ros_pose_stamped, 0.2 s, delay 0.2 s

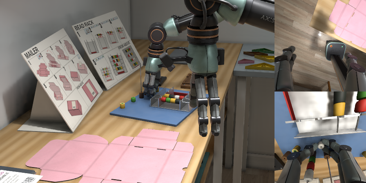R 403 -460 32, 9 -6 -99, 54 84 -1, 9, tips 0 -14 146, 12 12 147, -12 12 147. L 396 363 261, 0 0 -100, 0 -100 0, 126, tips 0 75 145, 12 -74 147, -12 -74 147. Base. Camera 586 1206 599, -7 -95 -32, -100 8 -2
right_pose: {position: {x: 0.4033, y: -0.4603, z: 0.0318}, orientation: {x: 0.280, y: 0.959, z: -0.017, w: 0.049}}
right_gripper: {position: 0.0093}
right_thumb: {thumb_x: 0.0000, thumb_y: -0.0143, thumb_z: 0.1456}
right_index: {index_x: 0.0115, index_y: 0.0122, index_z: 0.1471}
right_middle: {middle_x: -0.0115, middle_y: 0.0120, middle_z: 0.1474}
left_pose: {position: {x: 0.3959, y: 0.3632, z: 0.2614}, orientation: {x: 1.000, y: 0.000, z: -0.001, w: 0.000}}
left_gripper: {position: 0.1261}
left_thumb: {thumb_x: 0.0000, thumb_y: 0.0751, thumb_z: 0.1454}
left_index: {index_x: 0.0115, index_y: -0.0741, index_z: 0.1465}
left_middle: {middle_x: -0.0115, middle_y: -0.0741, middle_z: 0.1465}
base: {forward: 0.0000, left: 0.0000, turn_left: 0.000}

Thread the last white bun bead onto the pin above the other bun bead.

right_pose: {position: {x: 0.3993, y: -0.4617, z: 0.0985}, orientation: {x: 0.144, y: 0.988, z: -0.011, w: 0.054}}
right_gripper: {position: 0.0000}
right_thumb: {thumb_x: 0.0000, thumb_y: -0.0055, thumb_z: 0.1422}
right_index: {index_x: 0.0115, index_y: 0.0075, index_z: 0.1447}
right_middle: {middle_x: -0.0115, middle_y: 0.0062, middle_z: 0.1446}
left_pose: {position: {x: 0.3960, y: 0.3631, z: 0.2615}, orientation: {x: 1.000, y: 0.000, z: -0.001, w: 0.000}}
